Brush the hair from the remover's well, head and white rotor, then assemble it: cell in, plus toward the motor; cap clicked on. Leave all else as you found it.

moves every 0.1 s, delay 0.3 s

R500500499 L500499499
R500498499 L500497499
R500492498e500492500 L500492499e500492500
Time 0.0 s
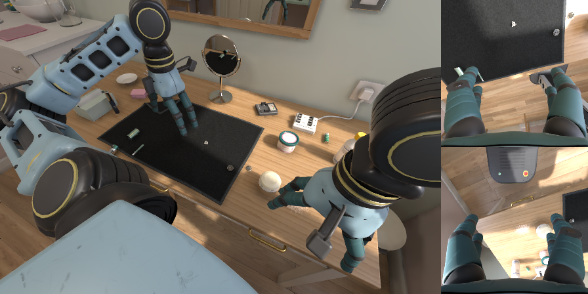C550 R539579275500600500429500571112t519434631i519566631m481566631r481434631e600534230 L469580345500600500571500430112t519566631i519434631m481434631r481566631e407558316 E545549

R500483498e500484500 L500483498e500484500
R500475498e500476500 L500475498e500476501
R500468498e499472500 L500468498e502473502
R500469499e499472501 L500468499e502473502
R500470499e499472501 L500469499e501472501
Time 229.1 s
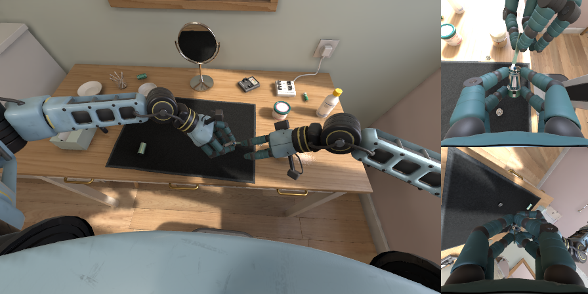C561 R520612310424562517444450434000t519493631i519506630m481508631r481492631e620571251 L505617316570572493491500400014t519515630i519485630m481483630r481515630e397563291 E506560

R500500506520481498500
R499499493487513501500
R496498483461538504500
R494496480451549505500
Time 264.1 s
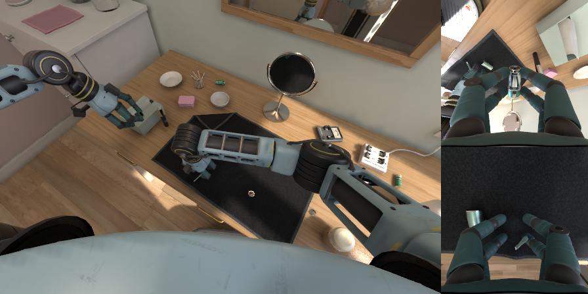C560 R484651316505599509586500449025t519479631i519521631m481521631r481479631e555589290 L434612343540590514466500594014t519515630i519485630m481483630r481516630e378552267 E506560

hold
hold
hold
R501494498
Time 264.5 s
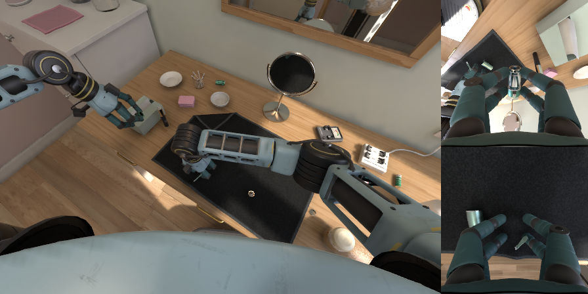C560 R484651316505599509586500449025t519479631i519521631m481521631r481479631e555589290 L434612343540590514466500594014t519515630i519485630m481483630r481516630e378552267 E506560

R501487498
R501475499
R501467499
R501464500
R501468499
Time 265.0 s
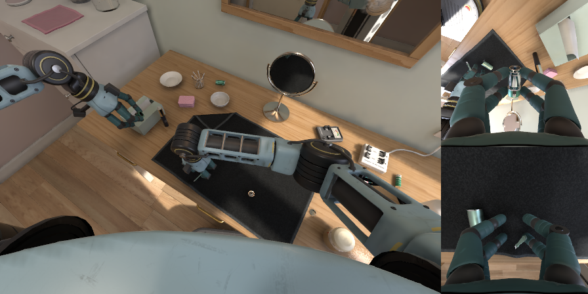C560 R484648315505599509586500449025t519479631i519521631m481521631r481479631e556588291 L434612343540590514466500594014t519515630i519485630m481483630r481516630e378552267 E506560

R501478499
hold
R501496499
hold
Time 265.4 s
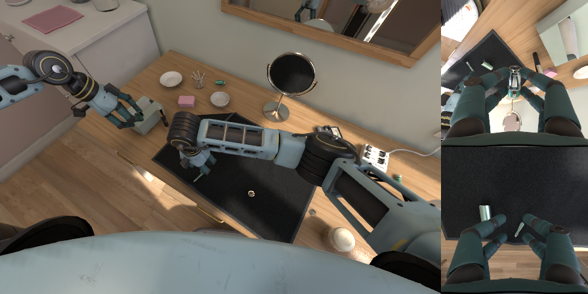C560 R484638315505599509586500449025t519479631i519521631m481521631r481479631e556585293 L434612343540590514466500594014t519515630i519485630m481483630r481516630e378552267 E506560

hold
E498500
E482499
E452496
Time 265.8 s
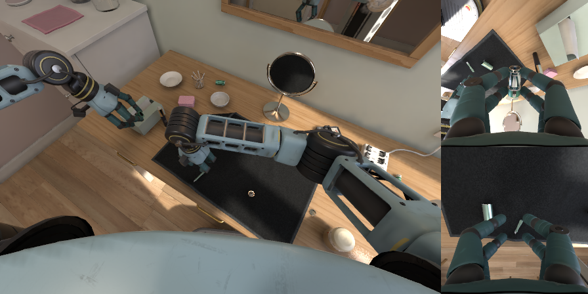C560 R484636315505599509586500449025t519479631i519521631m481521631r481479631e556585293 L434612343540590514466500594014t519515630i519485630m481483630r481516630e378552267 E506560

E418493
E393492
E386491
E399492
